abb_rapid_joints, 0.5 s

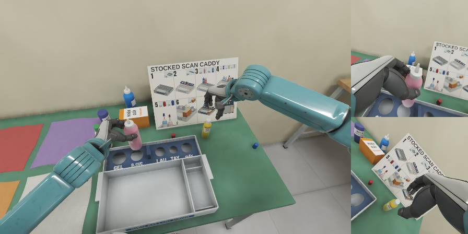R joints 65 38 -69 99 46 -66 40, 539 -143 203, 0 0 -100, 94 34 0, 54, tips 15 12 125, 22 82 125, 4 82 126. L joints 5 35 -31 131 -7 -65 107, 450 160 194, 50 -58 -65, -76 -65 0, 40, tips 15 -18 124, 21 -73 125, 4 -73 125. Torso joints 413. Base. Head 0 49. Camera 115 0 647, 66 0 -75, 0 -100 0
T_ROB_R: MoveAbsJ [64.5,38.5,-68.7,99.4,45.8,-66.0,39.5], vmax, fine, tool0;
T_ROB_R: g_MoveTo 54.5;
T_ROB_R: Set_thumb [14.7,12.2,124.7];
T_ROB_R: Set_index [21.6,81.7,125.4];
T_ROB_R: Set_middle [4.1,81.7,125.8];
T_ROB_L: MoveAbsJ [4.9,34.9,-30.9,130.9,-7.2,-64.7,107.4], vmax, fine, tool0;
T_ROB_L: g_MoveTo 40.4;
T_ROB_L: Set_thumb [15.1,-17.6,124.4];
T_ROB_L: Set_index [21.2,-73.1,125.2];
T_ROB_L: Set_middle [4.1,-72.7,125.3];
Set_torso [412.8];
Set_base [0.0,0.0,0.0];
Set_head [0.0,48.8];

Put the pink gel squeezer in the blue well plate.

T_ROB_R: MoveAbsJ [64.6,38.5,-68.7,99.5,45.8,-66.1,39.6], vmax, fine, tool0;
T_ROB_R: g_MoveTo 54.6;
T_ROB_R: Set_thumb [14.8,12.6,124.7];
T_ROB_R: Set_index [21.6,81.6,125.4];
T_ROB_R: Set_middle [4.1,81.2,125.8];
T_ROB_L: MoveAbsJ [-1.4,38.2,-30.5,130.1,-9.1,-56.3,109.5], vmax, fine, tool0;
T_ROB_L: g_MoveTo 25.8;
T_ROB_L: Set_thumb [16.3,-33.9,121.4];
T_ROB_L: Set_index [20.9,-62.9,123.3];
T_ROB_L: Set_middle [4.3,-65.5,123.4];
Set_head [-0.2,48.7];
